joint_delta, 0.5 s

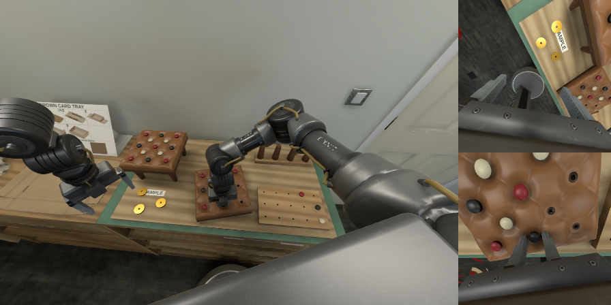R joints 80 8 -115 102 -66 -15 11, 415 -77 77, 0 0 -100, -15 -99 0, 30. L joints 112 40 -117 125 -70 7 21, 440 271 284, 0 0 -100, 48 -88 0, 110. Torso joints 906. Base. Head -16 49. Camera 125 -21 750, 64 -18 -75, -27 -96 0

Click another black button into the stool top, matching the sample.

R523559504599481484534501 L501498501501500500503500 B500500500
